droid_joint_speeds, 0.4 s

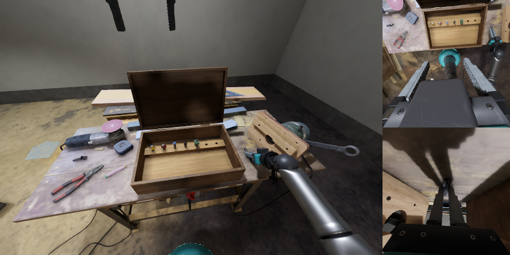R joints -11 31 9 100 31 -47 0, 428 -366 795, 71 -3 -71, 4 100 -1, 11. L joints 147 2 -130 54 -27 104 -142, 400 19 1317, 0 0 -100, 0 -100 0, 80. Torso joints 279. Camera 92 -13 1334, 73 -12 -68, -16 -99 0

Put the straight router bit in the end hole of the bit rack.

[0.00, 0.08, 0.04, 0.21, 0.02, -0.21, 0.07, 1.00, 0.00, 0.00, 0.00, 0.00, 0.00, 0.00, 0.00, 0.00, 0.000]
